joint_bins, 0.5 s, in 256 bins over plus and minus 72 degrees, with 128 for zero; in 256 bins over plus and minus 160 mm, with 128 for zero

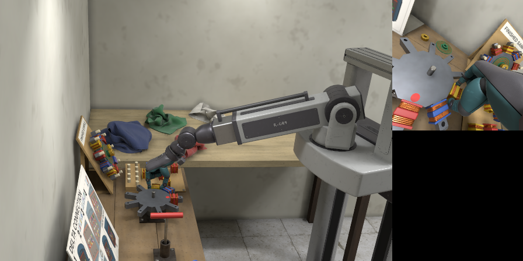R joints 30 71 53 4 -35 -6, 592 -283 72, -1 1 -100, 90 -44 -1, 13, tips 14 23 122, 15 69 123, 7 33 70, -8 29 65, -17 31 57. Torso joints 715. Base. Camera 1131 1182 986, -39 -83 -40, -91 40 7

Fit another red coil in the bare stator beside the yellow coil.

128 130 125 127 126 129 52 128 129 128 128 130 128 127 130 139 128 128 137 127 128 136 128 128 128 128
